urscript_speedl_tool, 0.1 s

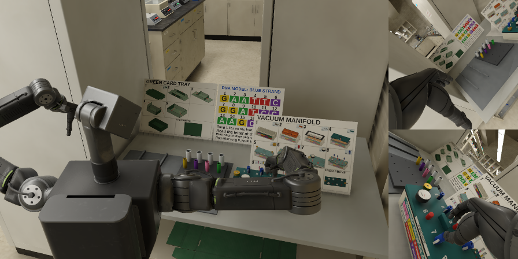R 264 848 1081, -2 99 14, -20 -14 97, 26, tips 12 20 104, 20 59 106, 5 59 105, -8 33 55, -18 33 50. L -448 606 1094, 0 100 0, -46 0 -89, 81, tips 13 10 103, 18 -89 104, 3 -90 105, -11 -90 102, -24 -88 86. Base. Camera 1780, -2 50 86, 100 4 0

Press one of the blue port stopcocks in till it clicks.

speedl(in_tool([-0.006, 0.006, -0.026, 0.00, 0.00, 0.00]), a=5) # right
rq_move(128) # right
set_thumb([0.000, 0.000, 0.000]) # right
set_index([0.000, 0.000, 0.000]) # right
set_middle([0.000, 0.000, 0.000]) # right
set_ring([0.000, 0.000, 0.000]) # right
set_little([0.000, 0.000, 0.000]) # right
speedl(in_tool([0.001, -0.005, 0.001, 0.00, 0.00, 0.00]), a=5) # left
rq_move(0) # left
set_thumb([0.000, 0.000, 0.000]) # left
set_index([0.000, 0.000, 0.000]) # left
set_middle([0.000, 0.000, 0.000]) # left
set_ring([0.000, 0.000, 0.000]) # left
set_little([0.000, 0.000, 0.000]) # left
set_base([0.000, 0.000, 0.00])
